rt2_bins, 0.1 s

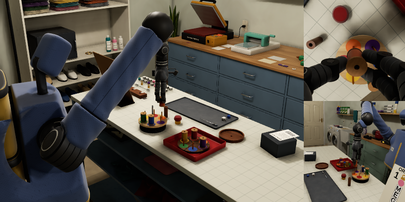R 681 233 161, -1 -3 -100, -57 -82 4, 19, tips 0 -21 175, 15 21 178, -15 19 177. Camera -104 -1404 899, 37 84 -38, 91 -41 -2

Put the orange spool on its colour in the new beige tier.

0 128 128 126 128 128 128 249 128 128 128 128 128 128 128 128 128
